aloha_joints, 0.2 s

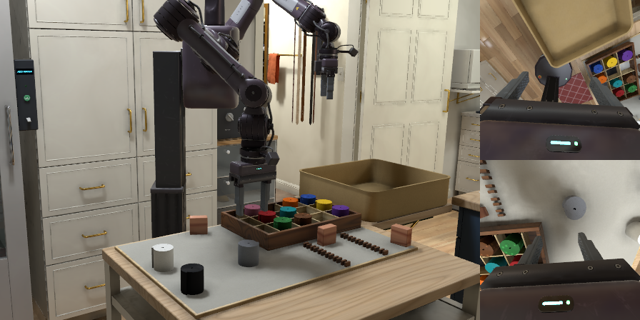R joints 48 121 -90 105 -49 10 -45, 165 -608 133, -1 0 -100, -84 -55 1, 64. L joints 151 -8 -134 96 -27 55 -159, 440 -56 373, 0 0 -100, 0 -100 0, 110. Torso joints 885. Base. Camera 108 -1868 523, 2 98 -21, 100 -2 1
[2.636, -0.134, -2.345, 1.683, -0.475, 0.952, -2.769, 1.00, 0.835, 2.109, -1.569, 1.831, -0.863, 0.178, -0.788, 0.58, 0.885, 0.000, 0.000, 0.000]

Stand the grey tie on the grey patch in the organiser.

[2.635, -0.134, -2.345, 1.682, -0.475, 0.953, -2.769, 1.00, 0.823, 2.063, -1.609, 1.745, -0.819, 0.202, -0.821, 0.58, 0.885, 0.000, 0.000, 0.000]
